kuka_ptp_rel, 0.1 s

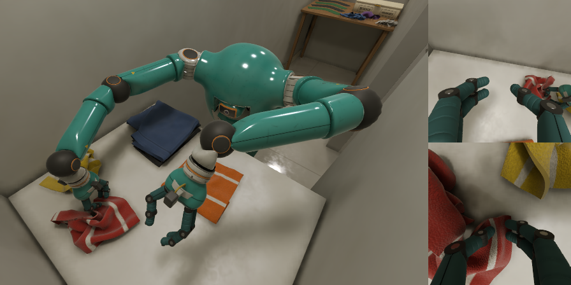R joints 114 52 -88 48 -79 84 1, 677 -279 819, -1 -2 -100, -94 -34 2, 17, tips 0 -17 145, 12 17 146, -12 17 146. L joints 144 55 -102 86 -91 48 -29, 704 49 1047, 66 -26 -70, -18 -96 19, 36, tips 0 27 145, 12 -26 146, -12 -26 147. Torso joints 365. Base. Camera 778 203 1490, -59 -26 -76, -43 90 2

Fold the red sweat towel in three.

R: GRIP(9.4)
R: SET_thumb({thumb_x 0.0, thumb_y 2.6, thumb_z 0.0})
R: SET_index({index_x 0.0, index_y -1.0, index_z 0.0})
L: GRIP(35.3)
